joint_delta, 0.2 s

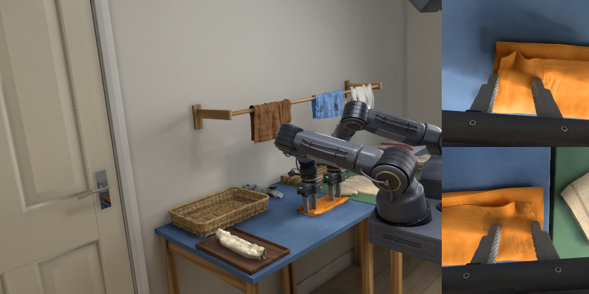R joints -45 82 -69 93 66 56 -37, 504 -151 19, 0 0 -100, 0 -100 0, 40. L joints 8 71 41 86 -72 64 63, 505 32 19, 0 0 -100, 0 -100 0, 43. Torso joints 524. Base. Camera -456 1273 631, 76 -62 -20, -64 -76 -9

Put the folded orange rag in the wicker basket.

R502504505498503495500500 L500506499497496498501497 B500500500
